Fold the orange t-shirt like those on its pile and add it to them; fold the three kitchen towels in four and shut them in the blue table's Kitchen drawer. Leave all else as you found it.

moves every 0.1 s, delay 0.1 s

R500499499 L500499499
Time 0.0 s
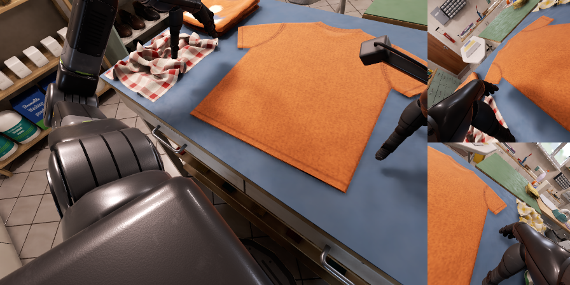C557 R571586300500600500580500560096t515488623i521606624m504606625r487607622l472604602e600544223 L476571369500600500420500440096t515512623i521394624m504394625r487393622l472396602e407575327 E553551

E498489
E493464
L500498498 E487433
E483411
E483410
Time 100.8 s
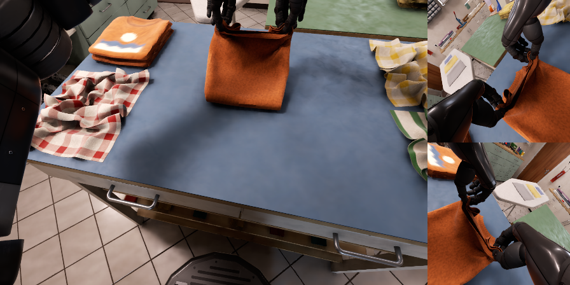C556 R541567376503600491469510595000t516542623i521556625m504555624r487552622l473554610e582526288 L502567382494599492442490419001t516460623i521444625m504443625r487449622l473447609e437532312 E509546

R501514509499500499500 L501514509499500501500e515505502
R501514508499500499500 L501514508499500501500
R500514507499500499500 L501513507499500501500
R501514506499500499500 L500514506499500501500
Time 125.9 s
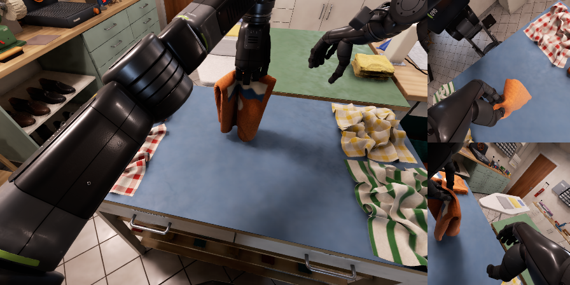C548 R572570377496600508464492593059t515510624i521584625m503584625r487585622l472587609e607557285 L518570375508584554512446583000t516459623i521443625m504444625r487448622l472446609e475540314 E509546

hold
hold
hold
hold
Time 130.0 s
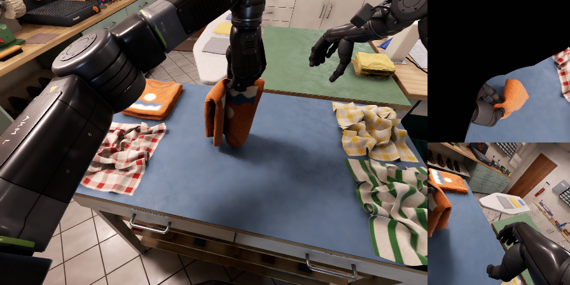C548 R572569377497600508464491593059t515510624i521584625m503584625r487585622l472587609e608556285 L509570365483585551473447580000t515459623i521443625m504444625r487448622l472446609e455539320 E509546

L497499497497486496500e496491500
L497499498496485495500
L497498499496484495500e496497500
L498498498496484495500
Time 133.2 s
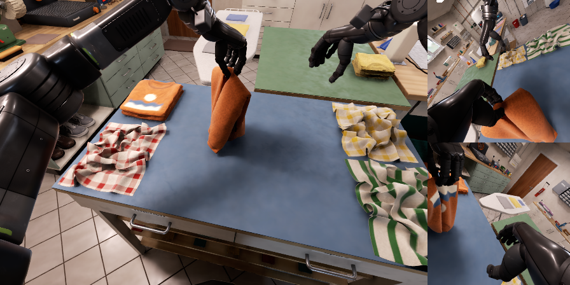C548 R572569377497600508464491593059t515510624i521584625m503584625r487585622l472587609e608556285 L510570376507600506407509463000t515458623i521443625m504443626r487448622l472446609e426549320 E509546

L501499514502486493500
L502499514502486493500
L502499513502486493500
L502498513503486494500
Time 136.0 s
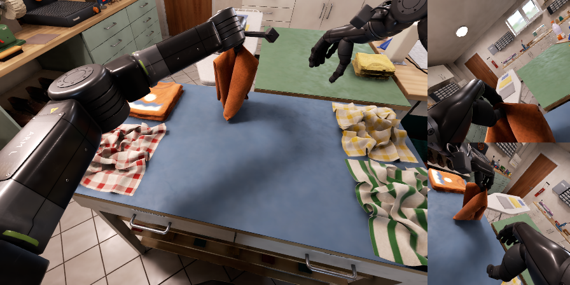C548 R572569377497600508464491593059t515510624i521584625m503584625r487585622l472587609e608556285 L518570415510585552484553417000t514458623i521444625m505443626r487448622l472446609e446554322 E509546

hold
hold
hold
hold
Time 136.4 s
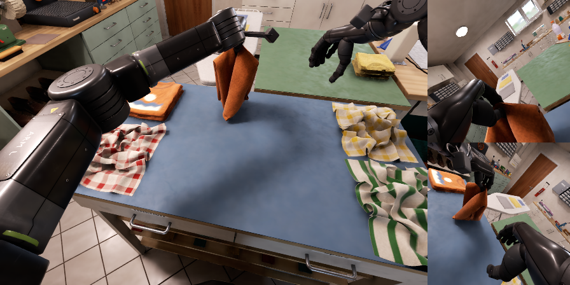C548 R572569377497600508464491593059t515510624i521584625m503584625r487585622l472587609e608556285 L518570415510585552484553417000t514458623i521444625m505443626r487448622l472446609e445554322 E509546

hold
hold
hold
hold
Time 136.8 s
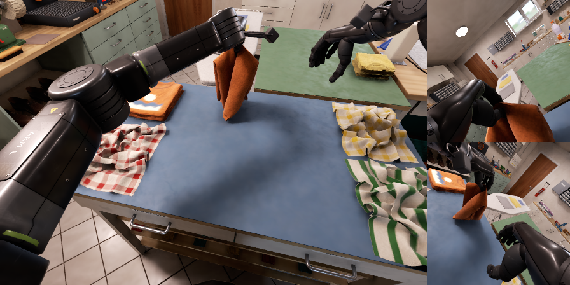C548 R572569377497600508464491593059t515510624i521584625m503584625r487585622l472587609e608556285 L518570415510585552484553417000t514458623i521444625m505443626r487448622l472446609e446554322 E509546

hold
hold
hold
hold
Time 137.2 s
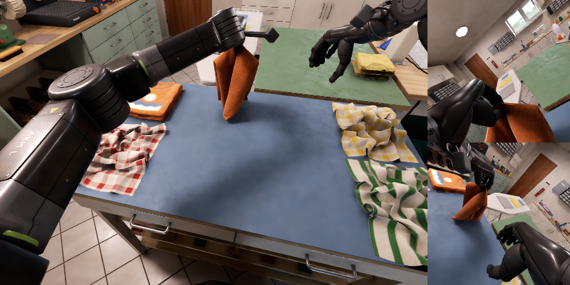C548 R572569377497600508464491593059t515510624i521584625m503584625r487585622l472587609e608556285 L518570415510585552484553417000t514458623i521444625m505443626r487448622l472446609e446554322 E509546

hold
hold
hold
hold
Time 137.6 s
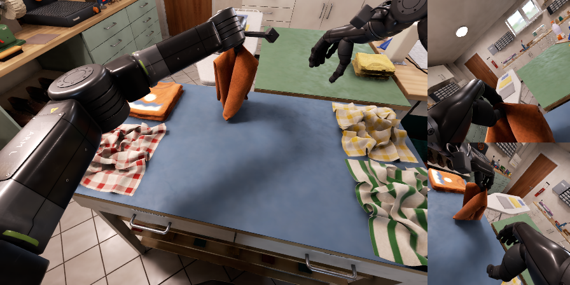C548 R572569377497600508464491593059t515510624i521584625m503584625r487585622l472587609e608556285 L518570415510585552484553417000t514458623i521444625m505443626r487448622l472446609e445554322 E509546

hold
hold
hold
hold
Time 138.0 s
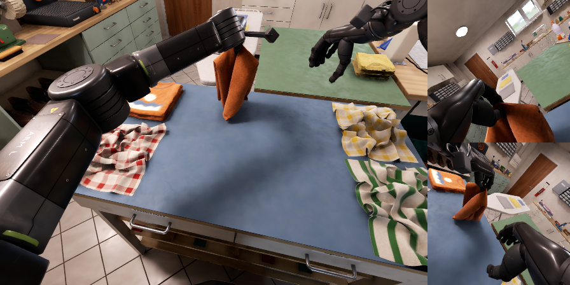C548 R572569377497600508464491593059t515510624i521584625m503584625r487585622l472587609e608556285 L518570415510585552484553417000t514458623i521444625m505443626r487448622l472446609e445554322 E509546

hold
hold
hold
hold
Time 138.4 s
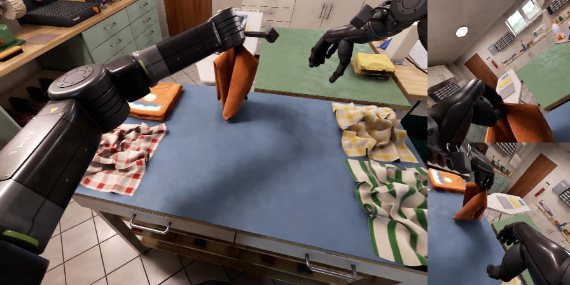C548 R572569377497600508464491593059t515510624i521584625m503584625r487585622l472587609e608556285 L518570415510585552484553417000t514458623i521444625m505443626r487448622l472446609e446554322 E509546

hold
hold
hold
hold
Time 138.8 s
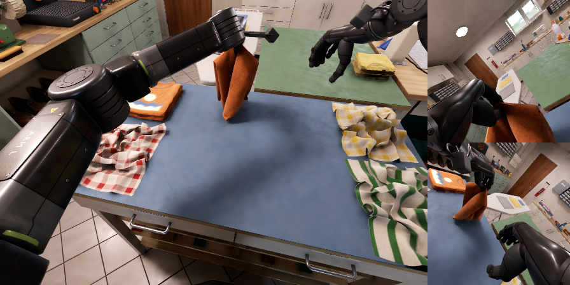C548 R572569377497600508464491593059t515510624i521584625m503584625r487585622l472587609e608556285 L518570415510585552484553417000t514458623i521444625m505443626r487448622l472446609e445554322 E509546

hold
hold
hold
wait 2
R497498503499503505500r500499500 L498498493
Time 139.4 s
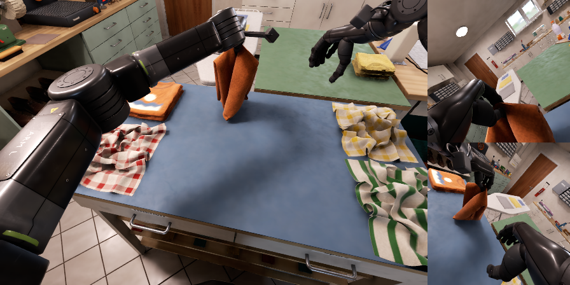C548 R572569377497600508464491593059t515510624i521584625m503584625r487585622l472587609e608556285 L518570415510585552484553417000t514458623i521444625m505443626r487448622l472446609e446554322 E509546

R495497507498505510500i500499500 L497497486
R493497509497506513500 L496496482e487498500
R492497509497506514500l500499500 L495496482
R492498509497507514500 L496497483
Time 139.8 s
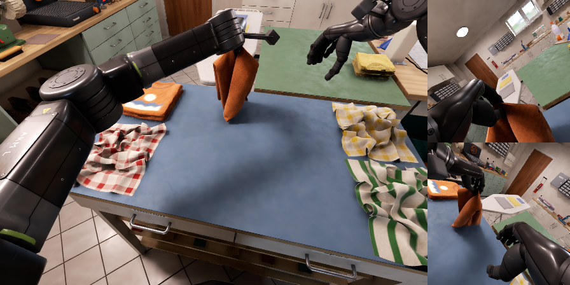C548 R569569380482598505472490596059t515510624i521584625m503584625r487584622l472586609e605557287 L517569409510585552484553417000t514458623i521444625m505443626r487448622l472446609e441553322 E509546

R492498509497507514500t500501500i500499500m501499500r500499500 L497497484
R491498509497507513500 L498497486
R491498508497506513500m500499500 L497497488
R491498507497506513500 L497498489
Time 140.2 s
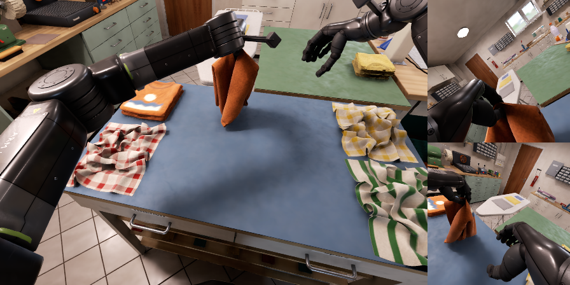C548 R566568384464593503483490598057t515510624i521583625m504583625r487584622l472586609e602558289 L516568404510585552484553417000t514458623i521444625m505443626r487448622l472446609e437554322 E509546

R490499507497506514500r500499500l500499500 L497498490
R490499506497507514500 L498497493
R489500505497507513500 L498498496
R488499505498506512500 L499498497
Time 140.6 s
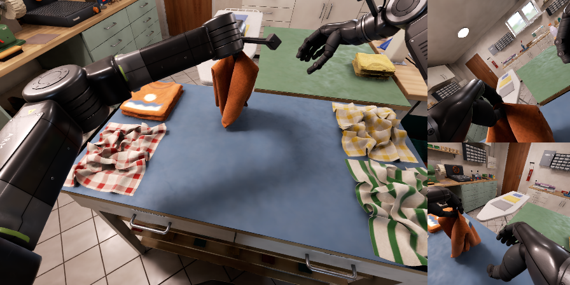C548 R562568387448585503494492599057t515510624i521583625m504583625r487583622l472585609e600561290 L516568402510585552484553417000t514458623i521444625m505443626r487448622l472446609e436554322 E509546

R488499504499505510500
R488500504500505510500
R487499504500504509500
R486500504501504510500
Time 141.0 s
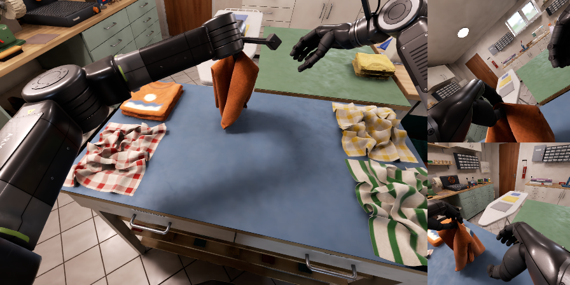C548 R557568389437578506501493600057t515510624i521583625m504583625r487583622l472585609e599564291 L516568401510585552484553417000t514458623i521444625m505443626r487448622l472446609e436554322 E509546

R486500504500505509500
R486500503500505509500
R486499503500504509500
R485500503501504510500
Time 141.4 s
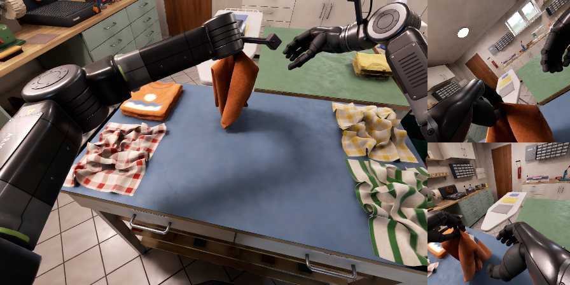C548 R552568391428569510508493599057t515510624i521583625m504583625r487583622l472585609e598568291 L516568401510585552484553417000t514458623i521444625m505443626r487448622l472446609e436554321 E509546

R485500503501505510500
R484500502500505509500
R485500502500504509500
R489499501
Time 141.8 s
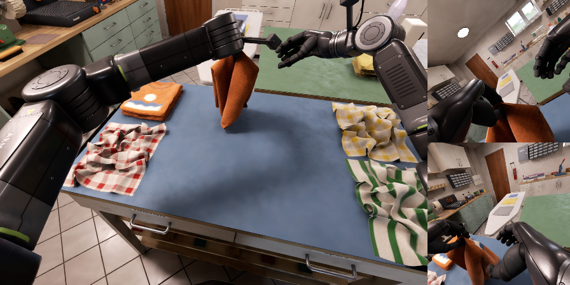C548 R546568393421559515515495599057t515510624i521583625m504583625r487583622l472585609e597572290 L516568401510585552484553417000t514458623i521444625m505443626r487448622l472446609e436554321 E509546

hold
hold
R500499498500501500500
hold
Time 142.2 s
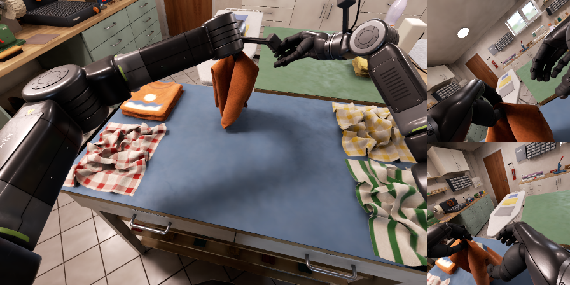C548 R544568393420558516516495599057t515510624i521583625m504583625r487583622l472585609e597573290 L516568401510585552484553417000t514458623i521444625m505443626r487448622l472446609e436554321 E509546

hold
R499499499
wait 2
R498500500
hold
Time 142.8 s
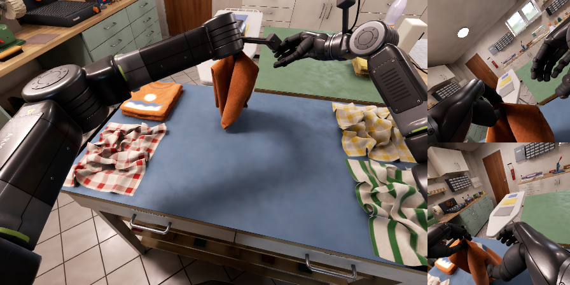C548 R545568393420558516516495599057t515510624i521583625m504583625r487583622l472585609e597573290 L516568401510585552484553417000t514458623i521444625m505443626r487448622l472446609e436554321 E509546

hold
hold
hold
R494501499l500501500
R488504499r500501500e497500502
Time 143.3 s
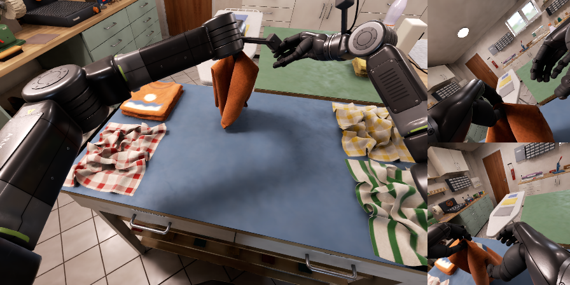C548 R544569393420558516516495599057t515510624i521583625m504583625r487583622l472585609e596573291 L516568401510585552484553417000t514458623i521444625m505443626r487448622l472446609e436554321 E509546

R484507499
R485506499m500501500
R485506499
R485506500t500499500i500501500l501501500
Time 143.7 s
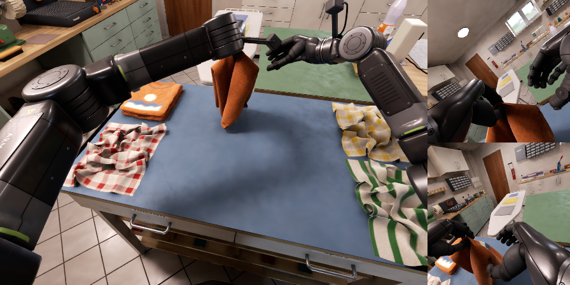C548 R539571394420558516516495599057t515511624i521583625m504583625r487584622l472586609e595574291 L516568401510585552484553417000t514458623i521444625m505443626r487448622l472446609e436554322 E509546

R485506500
R484506500r500501500l500501500
R484506499
R485507499i500501500m500501500
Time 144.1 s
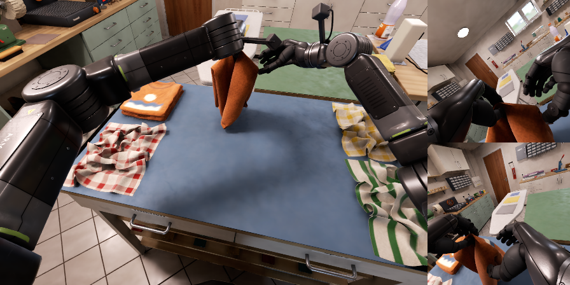C548 R533574394420558516516495599059t515510624i521584625m504584625r487584622l472587609e592576292 L516568401510585552484553417000t514458623i521444625m505443626r487448622l472446609e436554321 E509546

R486506499
R486506499
R490503499
hold
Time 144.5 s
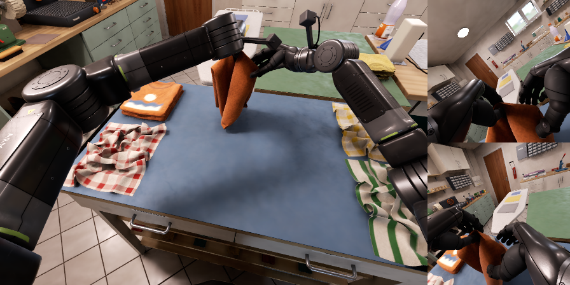C548 R528577394420558516516495599059t515510624i521584625m504584625r487584622l472587609e590578293 L516568401510585552484553417000t514458623i521444625m505443626r487448622l472446609e436554321 E509546

hold
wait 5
R499500498t500503500i500499500r500498500l500498500
R499501499t500508500i500496500m500498500r500495500l500495500
R498502499t500504500i500495500m500495500l500496500
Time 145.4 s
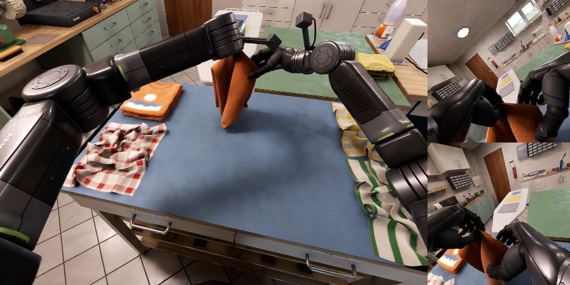C548 R527578394420558516516495599058t515511624i521584625m504584625r487583622l472585610e590578293 L516568401510585552484553417000t514458623i521444625m505443626r487448622l472446609e436554321 E509546

R498501499t500504500i500498500m500498500
Rt500499500i500498500m500499500
Rt500502500i500498500m500499500r500497500l500496500
Rt500506500i500496500m500498500r500496500l500495500
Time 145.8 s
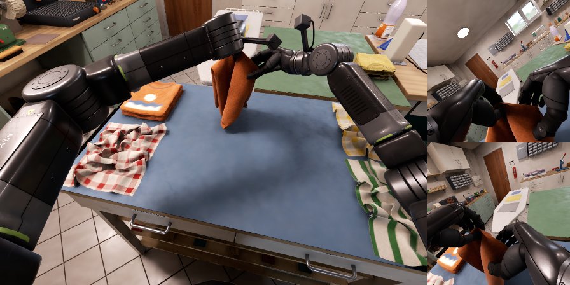C548 R527578394420558516516495599050t516515624i521580625m504581625r487580622l472582610e590578293 L516568401510585552484553417000t514458623i521444625m505443626r487448622l472446609e436554321 E509546

Rt499501500i500497500m500496500r500499500l500498500
Rt500504500i500497500m500498500r500497500l500497500
Rt500509499i500495500m500497500r500496500l500497500
Rt501513498i500493499m500497499l500496500
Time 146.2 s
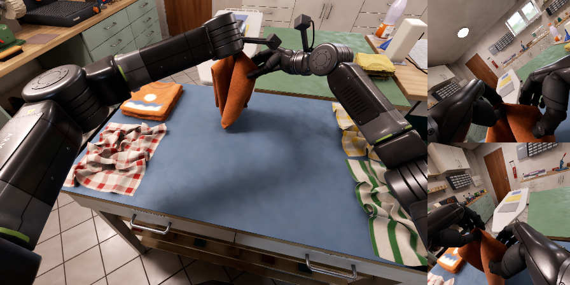C548 R527578394420558516516495599043t515519624i521576625m504578625r487576622l472577610e590578293 L516568401510585552484553417000t514458623i521444625m505443626r487448622l472446609e436554321 E509546

Rt501512498i500493499m500495499r500496500l500497500
Rt500509498i500494499m500495499r500496500l500496500
Rt500504500m500496500r500496500l500496500
Rt500503500i500496500m500496500r500496500l500496500
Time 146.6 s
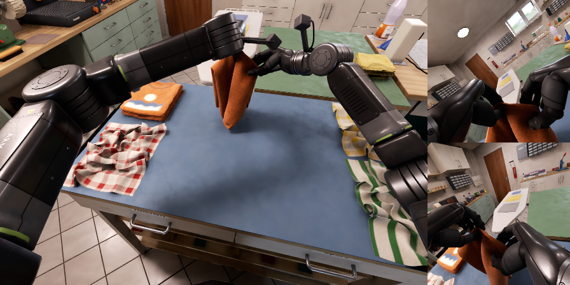C548 R527578394420558516516495599022t516533622i521568624m504573624r487571622l472573610e590578293 L516568401510585552484553417000t514458623i521444625m505443626r487448622l472446609e436554321 E509546

Rt500502500r500496500l500497500
Rt500504499i500496500m500497500r500496500l501496500
Rt500504499i500496499m500497500
Rt500504499m500497500r500497500l500497500
